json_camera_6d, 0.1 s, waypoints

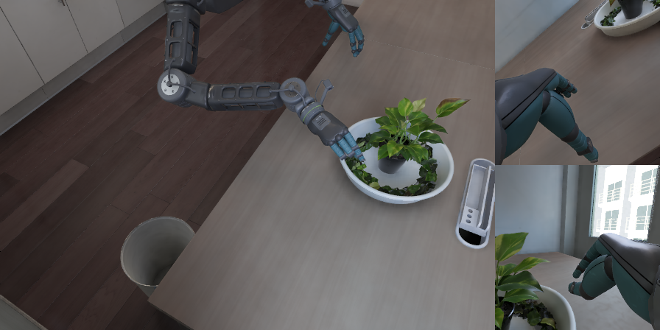R 269 -24 880, 67 71 22, 2 28 -96, 2, tips 15 34 124, 16 60 126, 6 44 74, -10 40 66. L 319 -403 1241, 3 65 76, -82 -42 40, 96, tips 15 12 123, 21 -106 124, 4 -106 125, -13 -107 122. Base. Camera 1558, -4 -64 -77
{"right": {"position": [0.269, -0.024, 0.880], "rotation": [0.740, -0.650, -0.173, 0.020, 0.279, -0.960], "gripper": 0.002, "thumb": [0.015, 0.034, 0.124], "index": [0.016, 0.060, 0.126], "middle": [0.006, 0.044, 0.074], "ring": [-0.010, 0.040, 0.066]}, "left": {"position": [0.319, -0.403, 1.241], "rotation": [-0.576, 0.632, -0.519, -0.817, -0.420, 0.395], "gripper": 0.096, "thumb": [0.015, 0.012, 0.123], "index": [0.021, -0.106, 0.124], "middle": [0.004, -0.106, 0.125], "ring": [-0.013, -0.107, 0.122]}, "base": [0.000, 0.000, 0.000]}

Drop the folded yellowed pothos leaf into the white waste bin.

{"right": {"position": [0.287, -0.020, 0.894], "rotation": [0.767, -0.613, -0.189, -0.002, 0.292, -0.956], "gripper": 0.002, "thumb": [0.015, 0.035, 0.125], "index": [0.016, 0.060, 0.126], "middle": [0.006, 0.044, 0.074], "ring": [-0.010, 0.040, 0.067]}, "left": {"position": [0.319, -0.404, 1.241], "rotation": [-0.576, 0.631, -0.520, -0.817, -0.421, 0.395], "gripper": 0.096, "thumb": [0.015, 0.012, 0.123], "index": [0.021, -0.106, 0.124], "middle": [0.004, -0.106, 0.125], "ring": [-0.013, -0.107, 0.122]}, "base": [-0.001, 0.000, 0.000]}
